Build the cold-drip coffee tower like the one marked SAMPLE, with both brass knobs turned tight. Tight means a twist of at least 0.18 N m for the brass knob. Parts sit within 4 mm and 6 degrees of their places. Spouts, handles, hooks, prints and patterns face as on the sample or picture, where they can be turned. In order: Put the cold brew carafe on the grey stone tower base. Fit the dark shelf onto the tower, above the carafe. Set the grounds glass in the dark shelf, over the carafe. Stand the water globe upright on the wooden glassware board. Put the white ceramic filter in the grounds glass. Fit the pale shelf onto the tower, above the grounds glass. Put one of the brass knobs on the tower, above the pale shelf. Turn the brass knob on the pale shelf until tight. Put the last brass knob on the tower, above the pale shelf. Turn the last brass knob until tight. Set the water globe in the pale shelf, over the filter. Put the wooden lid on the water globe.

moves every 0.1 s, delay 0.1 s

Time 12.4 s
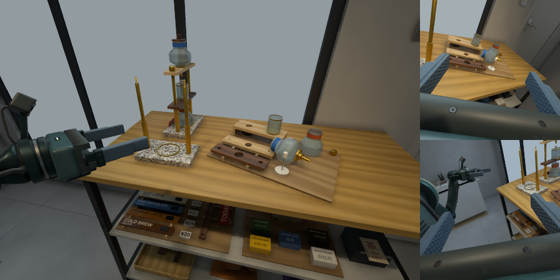C530 R568533281415507552552505585110e617594216 L463548337575506566566484426110e404608264 E517530

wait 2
R499501501499500499500
R498501503498500499500
R497502505497500498500e504495506
R497503508496500497500e505493509
R496504510494500496500e507489509
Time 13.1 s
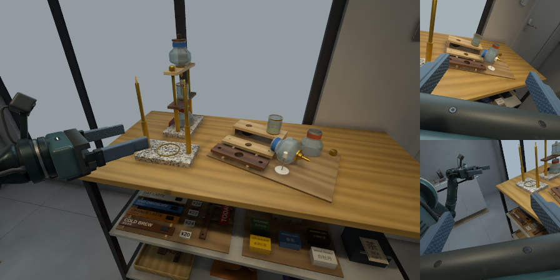C530 R567533283415511551552507585110e618593217 L463548337575506566566484426110e404608264 E517530

R495506511493500495500e509486509
R495507512492501493500e511484510
R496509515491502492500e512481511
R497510516489503492500e512478510
R499512517488505491500e512476509
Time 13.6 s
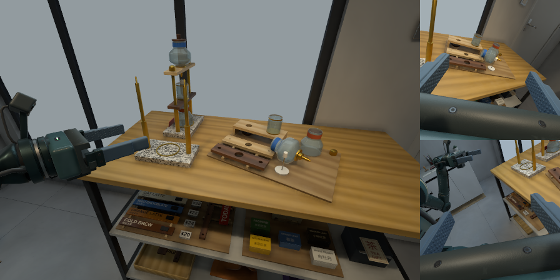C530 R565537290418528550555513583110e623585222 L463548337575506566566484426110e404608264 E517530

R503513518488507490500e512474508
R507514518488509489500
R511515518487512488500
R517516518487514488500e511468500
R524516518487516488500e510468497
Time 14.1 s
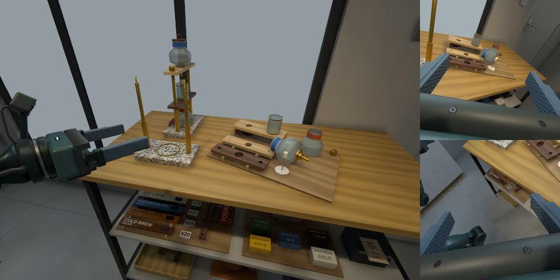C530 R568544299434554552570519569110e629571226 L463548337575506566566484426110e404608264 E517530

R531516516488519488500e508468495
R537514513489522488500e507470492
R544513510489524489500e506470488
R551511507490526490500e505470483
R556510502491528491500e503473482
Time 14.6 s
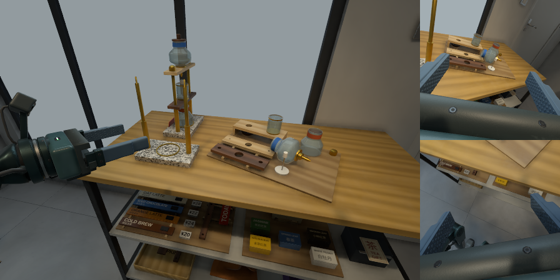C530 R587552306469576556593513533110e633555222 L463548337575506566566484426110e404608264 E517530

R559508497493529492500e502478480
R562507491494530493500e501483478
R562506485495530494500e499486477 Le501499499
R563506480496531495500e498488476 Le500500501
R562506476497531496500e496493476
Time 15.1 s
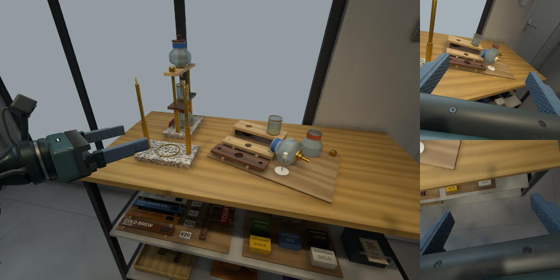C530 R616556303506584553599503485110e634545211 L463549337575506566566484426110e404608264 E517530

R558507472497530497500e496498478
R553509469498528498500
R549511467499527499500
R544512467499525500500e495503478
R539513468499523501500e496504481
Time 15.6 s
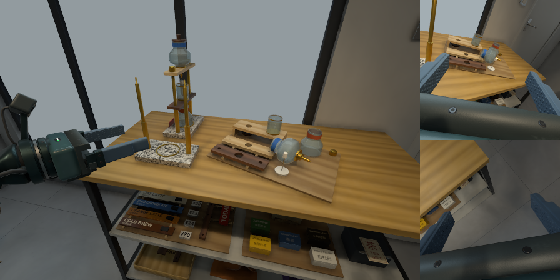C530 R648561287536586537574498433110e632543198 L463548337575506566566484426110e404608264 E517530

R534515469500522501500e496511486 Le499501502
R528515471500520501500e496513488 Le500500499
R525517472500519501500e495514488
R523519473500518502500e495513489
R516515479500514502500e496510492
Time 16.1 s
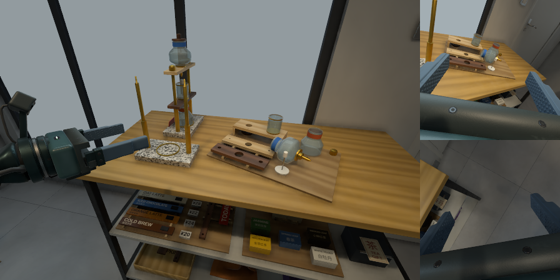C530 R664568271545587522546499411110e630547191 L463548337575506566566484426110e404608265 E517530

R511511484500510501500e497508494
R508510488500508501500e498506497
R506508492500505501500e498505496
R504504495500503500500e499503498
hold
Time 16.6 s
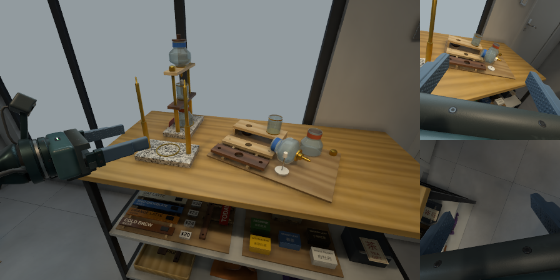C530 R669574264546587515531500405110e628552187 L463548337575506566566484426110e404608264 E517530

hold
hold
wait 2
B503502503
B511506511
B522511522
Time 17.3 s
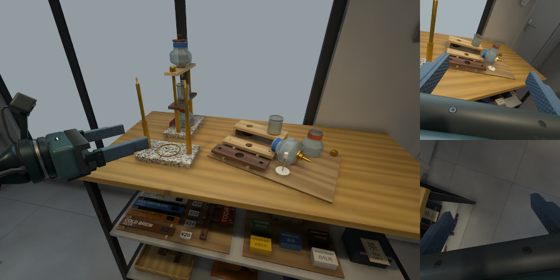C530 R669574264546587515531500405110e628552187 L463548337575506566566484426110e404608264 E517530

B532516532
B541521541
B548526549
B553529555
B558532560
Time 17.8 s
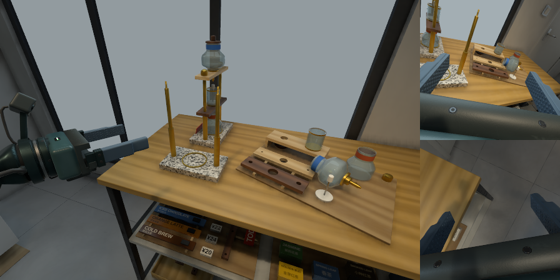C530 R669574264546587515531500405110e628552181 L463548337575506566566484426110e405608263 E517530

B559533560
B559533561
B558532560
B555530557
B549527550
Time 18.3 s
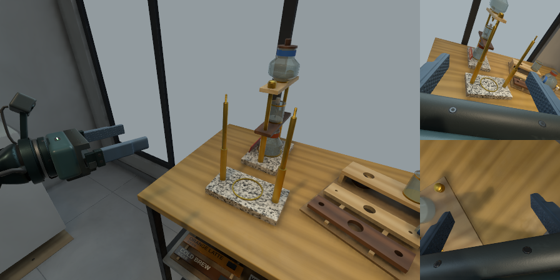C530 R669573264546587515531500405110e628552181 L463548337575506566566484426110e405608263 E517530

B542523544
R500500499 B534518536
B525513526
B516508516
hold
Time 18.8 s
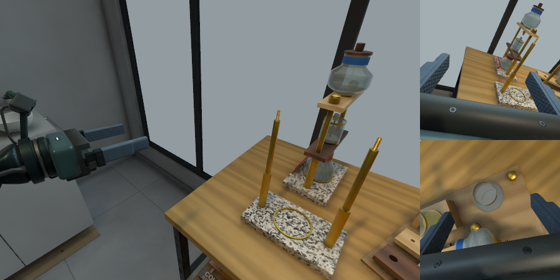C530 R669574264546587515531500405110e628552185 L463548337575506565566484426110e404608263 E517530

R500500499
hold
hold
hold
hold
hold
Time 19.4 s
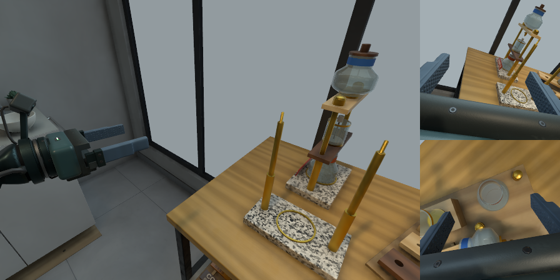C530 R669574264546587515531500405110e628552187 L463548337575506566566484426110e404608264 E517530

E488500
E463499
E428497
E397496
E377495
E374495
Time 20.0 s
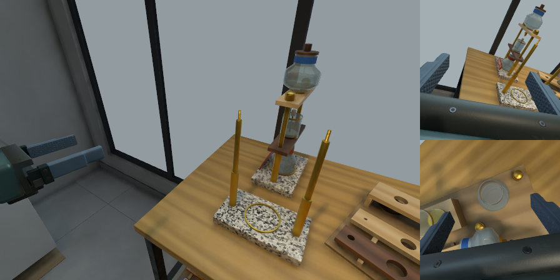C530 R656574302542587525552500415110e634552218 L438548325558506581581484443110e398608241 E503530

E390496
E422497
hold
hold
hold
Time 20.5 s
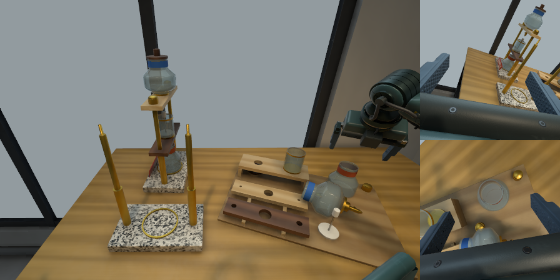C529 R597574370523587543588500452110e621552286 L397549281510506599598484492110e405609188 E473529

hold
hold
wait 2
R502510504497500502463
R505521508494500503500
R508533512492501504500
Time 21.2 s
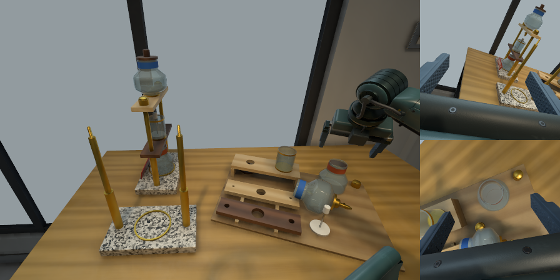C528 R594576373521588542589500454108e619552289 L396549279507506600599484494110e406609186 E472529

R509538514493501504500
R508536513495500503500
R506530511498500501500
R503520507
R502513505
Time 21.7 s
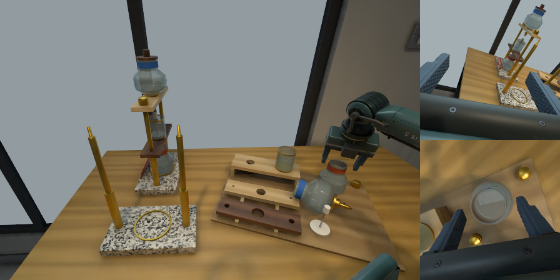C528 R598593379517593532589500453073e618550292 L396549279507506600599484494110e406609186 E472529

hold
hold
hold
R500500500500500500460
R500500500500500500460
R500500500500500500460
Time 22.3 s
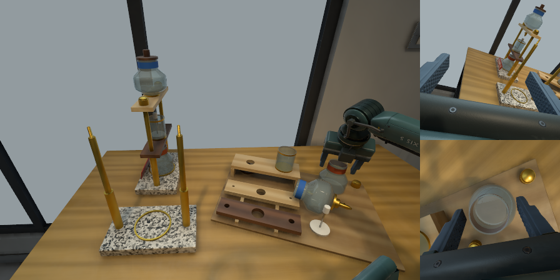C528 R599596381517593533589500453073e618549293 L396549279507506600599484494110e406609186 E472529

R500500499500500500460
R500500500500500500460
R500500500500500500490
R500500500500500500490
R500500500500500500490
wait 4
R497486500
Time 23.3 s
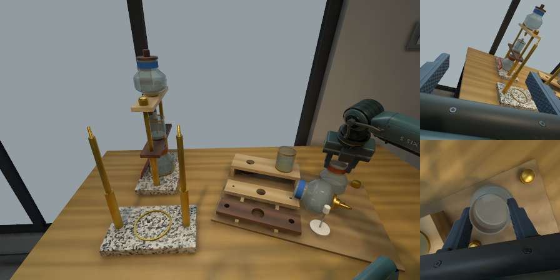C528 R599596381517593533588500453049e618549293 L396549279507506600599484494110e406609186 E472529

R494470499
R486456498500499500500
R479451496500498500500
R471452492500497500500
R465458487500495500500
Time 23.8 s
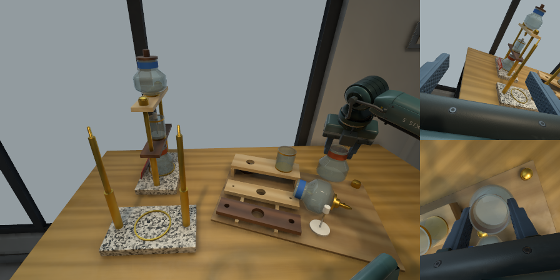C528 R593580379517593533589500455049e616547296 L396549279507506600599484494110e406609186 E472529

R459466481500493500500
R456476476500492500500
R454485472500491500500
R452491470500490500500
R451496469500490500500
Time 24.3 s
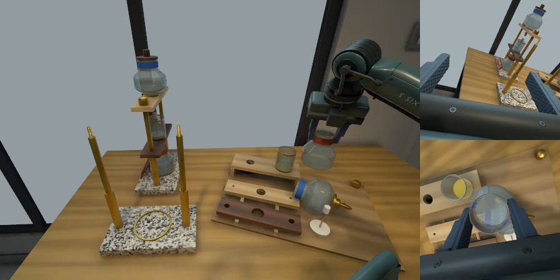C528 R572564369513593535594500466049e614543300 L396549279507506600599484494110e406609186 E472529

R451498469500491500500e492489510
R451500469499491500500e490485512
R450501469499491501500e487483515
R451503469499491501500e483483517
R451504469499491500500e481480519
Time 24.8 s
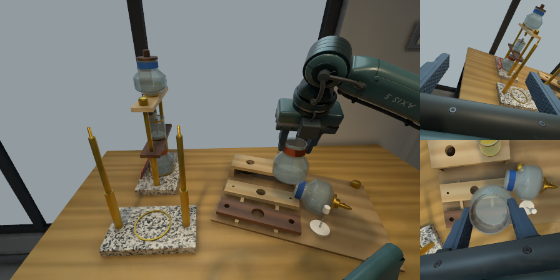C528 R547563353507593537598500482049e609537306 L396549279507506600599484494110e406609186 E472529

R451504469500491500500
R450504469500491500500
R451505470500492501500
R450506471499491501500e460476522
R449507473499491501500e455475520
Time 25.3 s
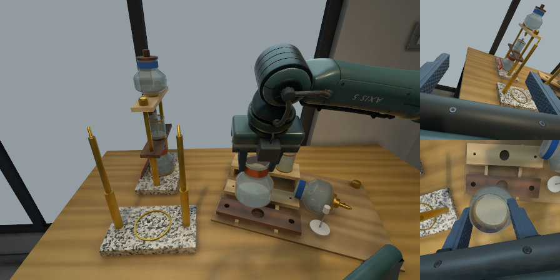C528 R521565337501593538600499498049e595526318 L396549279507506600599484494110e406609186 E472529

R448507474500491500500
R447508477500490500500
R445509482499490501500
R444511489499490501500
R445513497500491501500e448497509
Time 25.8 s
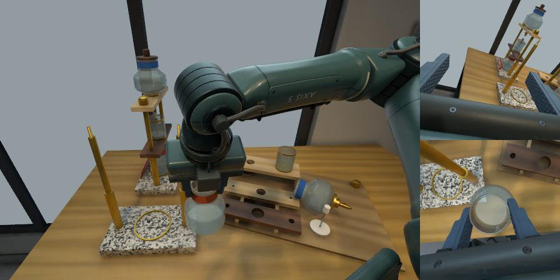C528 R494569324495593537599499515049e568515327 L396549279507506600599484494110e406609186 E472529

R449517509500492501500e455504507
R454521521500494501500e463510506
R462526533e473517507
R471528539e480518506
R481528535500499500500
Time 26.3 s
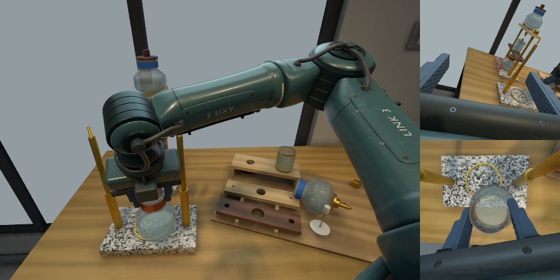C528 R469579330491593536596499527049e546518331 L396549279507506600599484494110e406609186 E472529

R490523527
R496514516
R499504507
hold
hold
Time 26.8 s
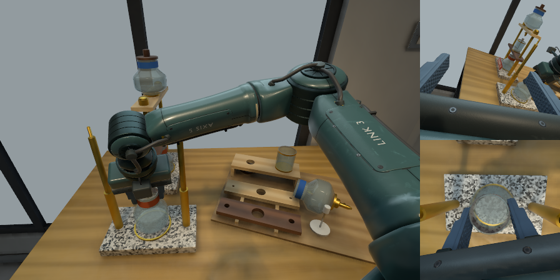C528 R463588341490593535596499528049e542524333 L396549279507506600599484494110e406609186 E472529

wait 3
R501499500
hold
hold
R500500500
hold
R500502499
R499505498500500501500
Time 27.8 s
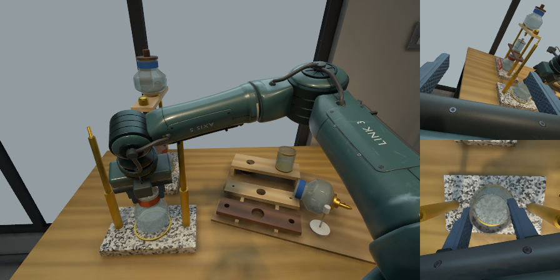C528 R463588341490593536596499528049e542524333 L396549279507506600599484494110e406609186 E472529

R499509498
R499510499
R500508500
R500504500
hold
